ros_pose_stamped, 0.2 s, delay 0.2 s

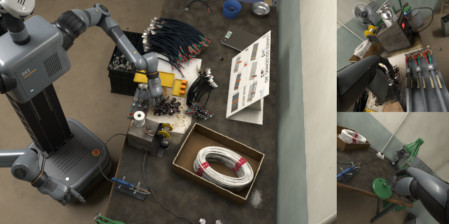R 528 -266 955, 26 5 -96, 94 20 26, 0, tips 35 77 94, 30 110 120, 6 40 64, -13 37 60. L 397 388 798, 3 4 -100, -85 52 0, 16, tips 17 -23 108, 26 -69 109, 6 -43 75, -13 -40 67. Base. Camera 1079 -409 2322, -32 44 -84, 76 64 4
right_pose: {position: {x: 0.5282, y: -0.2659, z: 0.9552}, orientation: {x: 0.624, y: 0.770, z: 0.103, w: 0.085}}
right_gripper: {position: 0.0000}
right_thumb: {thumb_x: 0.0355, thumb_y: 0.0773, thumb_z: 0.0944}
right_index: {index_x: 0.0296, index_y: 0.1103, index_z: 0.1205}
right_middle: {middle_x: 0.0056, middle_y: 0.0403, middle_z: 0.0644}
right_ring: {ring_x: -0.0130, ring_y: 0.0374, ring_z: 0.0596}
left_pose: {position: {x: 0.3968, y: 0.3884, z: 0.7976}, orientation: {x: -0.488, y: 0.872, z: 0.012, w: 0.022}}
left_gripper: {position: 0.0164}
left_thumb: {thumb_x: 0.0175, thumb_y: -0.0234, thumb_z: 0.1079}
left_index: {index_x: 0.0260, index_y: -0.0692, index_z: 0.1094}
left_middle: {middle_x: 0.0056, middle_y: -0.0434, middle_z: 0.0745}
left_ring: {ring_x: -0.0131, ring_y: -0.0402, ring_z: 0.0666}
base: {forward: 0.0000, left: 0.0000, turn_left: 0.000}

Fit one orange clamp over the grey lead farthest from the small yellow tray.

right_pose: {position: {x: 0.5285, y: -0.2658, z: 0.9552}, orientation: {x: 0.624, y: 0.770, z: 0.103, w: 0.085}}
right_thumb: {thumb_x: 0.0352, thumb_y: 0.0775, thumb_z: 0.0948}
right_index: {index_x: 0.0298, index_y: 0.1103, index_z: 0.1199}
right_middle: {middle_x: 0.0056, middle_y: 0.0407, middle_z: 0.0647}
right_ring: {ring_x: -0.0128, ring_y: 0.0371, ring_z: 0.0596}
left_pose: {position: {x: 0.4068, y: 0.4316, z: 0.7978}, orientation: {x: -0.609, y: 0.793, z: 0.014, w: 0.018}}
left_gripper: {position: 0.0166}
left_thumb: {thumb_x: 0.0175, thumb_y: -0.0232, thumb_z: 0.1079}
left_index: {index_x: 0.0257, index_y: -0.0693, index_z: 0.1094}
left_middle: {middle_x: 0.0056, middle_y: -0.0434, middle_z: 0.0746}
left_ring: {ring_x: -0.0132, ring_y: -0.0402, ring_z: 0.0661}
